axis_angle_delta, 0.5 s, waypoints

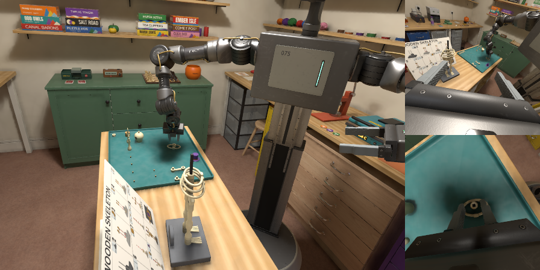R 120 -570 63, -42 -21 -88, -45 90 0, 35. L 526 182 468, -13 -95 -28, -99 13 0, 110. Base. Camera 1179 77 726, -81 -36 -45, -44 89 8

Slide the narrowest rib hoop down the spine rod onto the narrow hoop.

right position: 0.0 0.0 -3.7; rotation: 0.06 -0.26 -0.96 0.7
left position: 0.1 0.0 0.0
base: 0.0 0.0 0.0
